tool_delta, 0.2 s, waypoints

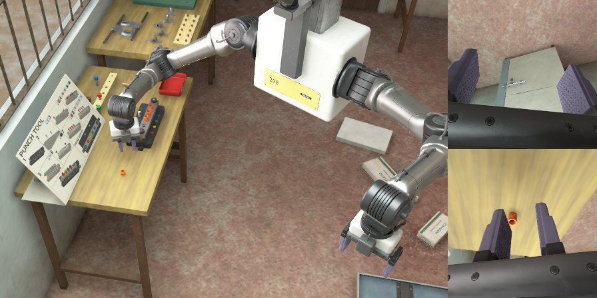R -307 1339 1385, 0 100 0, 97 0 23, 32. L 332 991 694, 0 100 0, 78 0 -62, 94. Base. Camera 1428, 2 70 72, 100 -2 0

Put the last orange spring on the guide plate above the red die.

R460479517500500504500 L500500500500500500500 B500500500
